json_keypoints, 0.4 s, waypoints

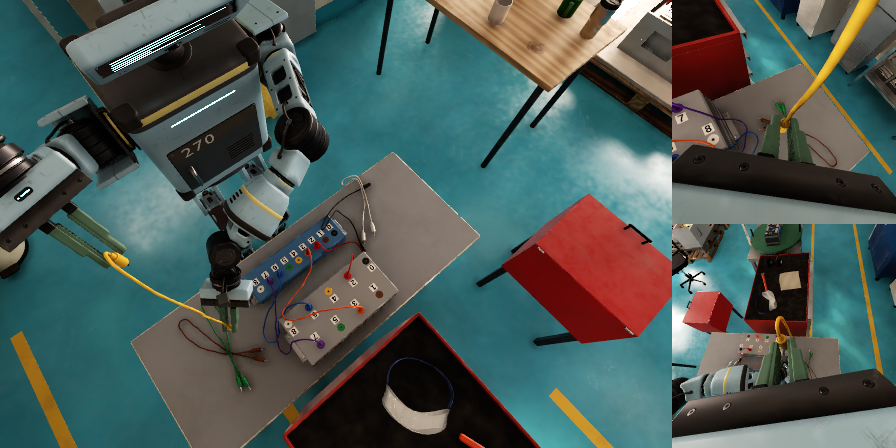R 444 -261 711, 68 18 -71, 27 -96 2, 11. L 496 -253 245, 52 -47 -71, -67 -74 0, 11. Base. Camera 734 -132 1149, -29 26 -92, 63 77 2
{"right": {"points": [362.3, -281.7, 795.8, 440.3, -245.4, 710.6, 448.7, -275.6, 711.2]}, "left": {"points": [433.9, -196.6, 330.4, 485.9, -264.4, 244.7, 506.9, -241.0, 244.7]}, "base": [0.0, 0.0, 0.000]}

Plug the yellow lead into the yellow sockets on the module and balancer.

{"right": {"points": [361.8, -277.4, 767.7, 440.6, -246.6, 682.1, 446.0, -265.9, 682.4]}, "left": {"points": [441.5, -166.5, 330.3, 497.5, -230.1, 244.7, 510.9, -215.1, 244.7]}, "base": [-0.6, 0.3, 0.000]}
